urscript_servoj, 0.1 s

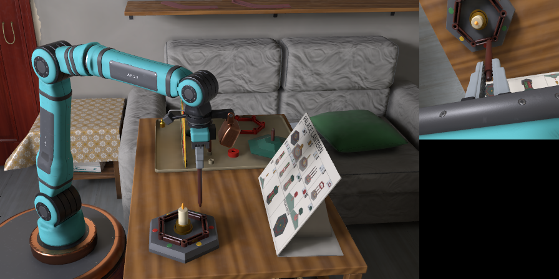R joints 21 6 86 1 88 -38, 678 -234 248, 1 1 -100, -29 96 0, 12. Base. Camera 944 -1379 931, -18 87 -46, 98 21 0
servoj([0.3654, 0.1026, 1.4991, 0.0091, 1.5313, -0.6568])
rq_move(227)
set_base([0.000, 0.000, 0.0000])

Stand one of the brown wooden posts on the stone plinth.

servoj([0.4556, 0.1249, 1.4711, 0.0076, 1.5388, -0.7472])
rq_move(254)
